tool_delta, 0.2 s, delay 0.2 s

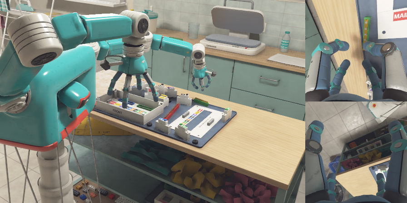R -47 388 920, 0 100 0, 25 0 97, 126, tips 0 -73 123, 72 0 123, 0 72 123, -72 0 123. L 291 645 1683, 20 95 22, 4 21 -98, 37, tips 0 25 124, 25 0 123, 0 -25 123, -25 0 123. Base. Camera 756, 1 40 91, 100 -4 0

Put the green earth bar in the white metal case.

R500500500 L495502511499500500501t500500499i500500500m500500500r500500500 B500500500
